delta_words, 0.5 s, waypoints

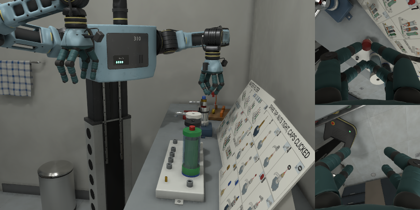R -226 114 790, -1 100 0, -46 0 -89, 56, tips 19 -36 131, 19 36 131, -19 36 131, -19 -36 131. L 222 224 1121, 0 100 1, 62 1 -78, 12, tips 18 13 131, 19 -16 131, -19 -7 128, -19 5 128. Base. Camera 464, 0 24 97, 100 0 0

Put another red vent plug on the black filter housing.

R left 1 near 1 tipaway 0 open 1t500500500i500501500m500500500r500499500 L left 100 down 1 near 190 tipnear 1 cw 2 close 12t500491496i500515494m500508496r500492496 B500500500
